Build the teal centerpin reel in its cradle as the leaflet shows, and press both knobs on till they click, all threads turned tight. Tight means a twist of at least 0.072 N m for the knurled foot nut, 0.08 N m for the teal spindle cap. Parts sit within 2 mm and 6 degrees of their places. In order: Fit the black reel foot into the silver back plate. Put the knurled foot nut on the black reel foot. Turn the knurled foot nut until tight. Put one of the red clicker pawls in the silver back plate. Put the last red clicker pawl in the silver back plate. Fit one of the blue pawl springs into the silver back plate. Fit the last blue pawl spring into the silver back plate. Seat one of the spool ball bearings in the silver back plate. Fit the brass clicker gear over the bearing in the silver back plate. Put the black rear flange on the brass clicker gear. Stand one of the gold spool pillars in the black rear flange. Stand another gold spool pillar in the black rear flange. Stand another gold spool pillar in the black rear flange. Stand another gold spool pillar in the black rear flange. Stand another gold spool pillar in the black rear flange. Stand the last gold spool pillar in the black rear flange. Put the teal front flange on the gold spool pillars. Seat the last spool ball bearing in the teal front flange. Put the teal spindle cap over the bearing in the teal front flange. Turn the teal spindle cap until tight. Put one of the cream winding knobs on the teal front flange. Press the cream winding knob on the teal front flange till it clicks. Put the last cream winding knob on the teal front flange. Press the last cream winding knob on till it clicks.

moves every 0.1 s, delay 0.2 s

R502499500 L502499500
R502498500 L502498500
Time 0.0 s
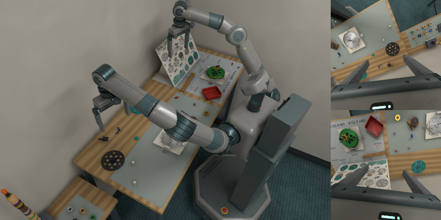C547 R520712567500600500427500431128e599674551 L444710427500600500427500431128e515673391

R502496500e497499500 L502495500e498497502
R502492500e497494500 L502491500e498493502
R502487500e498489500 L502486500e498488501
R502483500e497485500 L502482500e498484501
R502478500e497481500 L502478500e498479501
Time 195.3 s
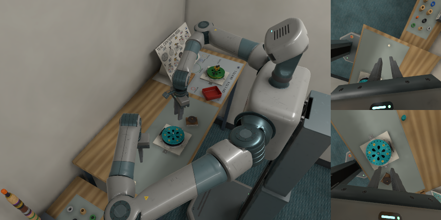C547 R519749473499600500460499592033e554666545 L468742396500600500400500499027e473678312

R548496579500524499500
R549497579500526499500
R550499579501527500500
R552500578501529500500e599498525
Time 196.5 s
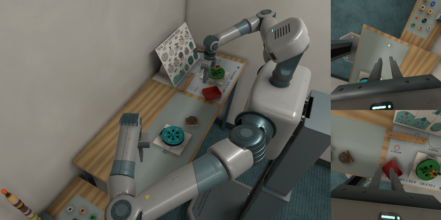C547 R566749545500600500547500588028e642663571 L468742396500600500400500499027e473678312

R559508571501531500500
R561509570501530499500
R562510569501529499500
R562511568501528500500
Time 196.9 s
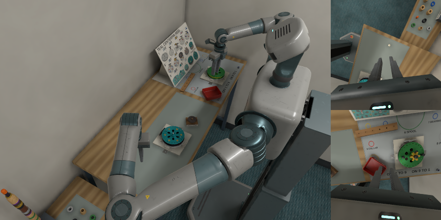C547 R584752568500600500574500567028e665664565 L468742396500600500400500499027e473678312

R562512567501528500500e531502484 Le500500501
R563513566501527500500
R564515565501526500500
R566518564501524500500
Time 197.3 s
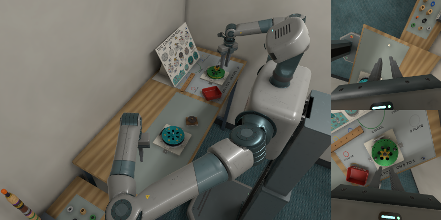C547 R603755589500600500591500542028e678664559 L468742396500600500400500499027e473678312

R566521561501522500500
R565525558501519499500
R561529553501517499500
R549532542501513499500
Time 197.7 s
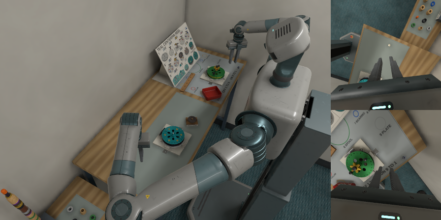C547 R623762609499600499599501517028e683664556 L468742397500600500400500499027e473678312

R533531528501509500500
R518525515502505500500
R508515506
hold
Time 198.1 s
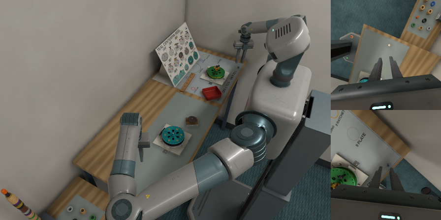C547 R638772622500600499600500503028e680665558 L468742397500600500400500499027e473678312

hold
hold
hold
hold
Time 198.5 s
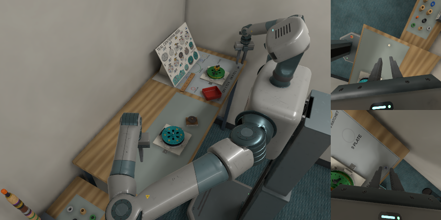C547 R639775623500600501600500502028e678665559 L468742396500600500400500499027e473678312

hold
R499498498
R498498497
hold
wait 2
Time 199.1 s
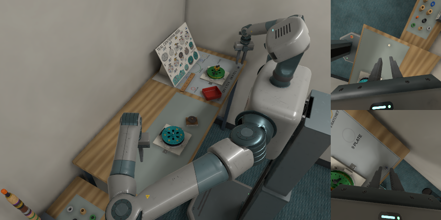C547 R639775622500600501600500502028e678665559 L468742397500600500400500499027e473678312

R502504497500501500500
R503509497
R503515497
R502518498
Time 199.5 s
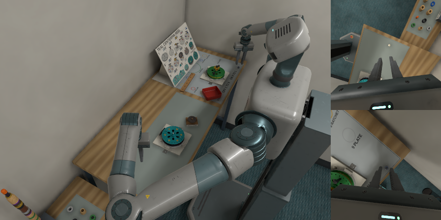C547 R639775622500600501600500501028e678665559 L468742397500600500400500499027e473678312

R501518498
R501516499500500500500
R500511498
R500506499500500500472
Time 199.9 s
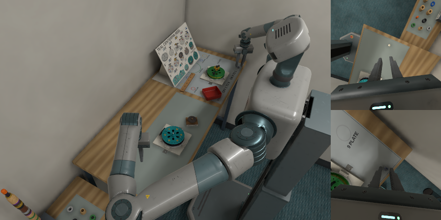C547 R639781622500600500600500501028e676666560 L468742397500600500400500499027e473678312

hold
R501499499
hold
R501497499
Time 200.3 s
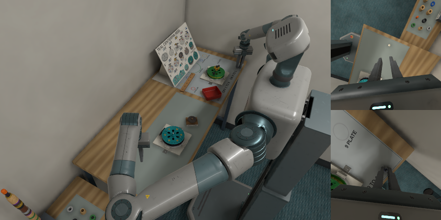C547 R639783622500600500600500501015e674666561 L468742396500600500400500499027e473678312

R500489499500499500500
R497477497500498500500
R488460489500494500500e519497489
R478447479500490500500e526496486
R463442467500486500500e524497487
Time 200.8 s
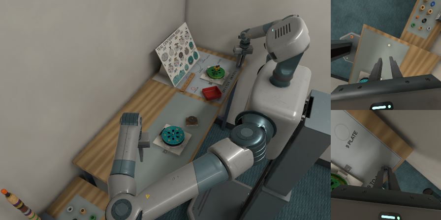C547 R639781622500600500600500501015e675666560 L468742397500600500400500499027e473678312

R452445456500483500500e517498490
R443454447499480500500
R438462441499478500500
R436470436499476500500
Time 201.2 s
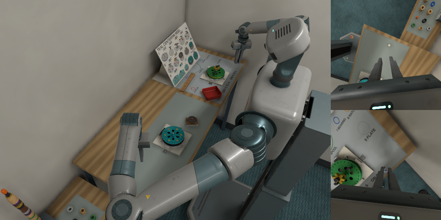C547 R630765614500600500599500514015e683665556 L468742396500600500400500499027e473678312

R435476433499475500500
R436481430499474500500
R436485428499472500500
R437488427499471500500
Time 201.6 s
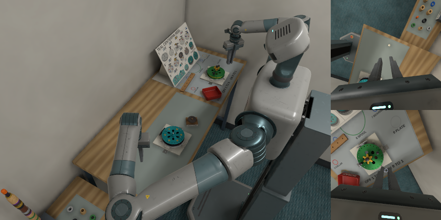C547 R610755596500600501593500538015e682664556 L468742397500600500400500499027e473678312

R437491426499470500500
R438493426499470500500e446500524
R440495425499469501500e438499524
R441497424499469501500e430497522
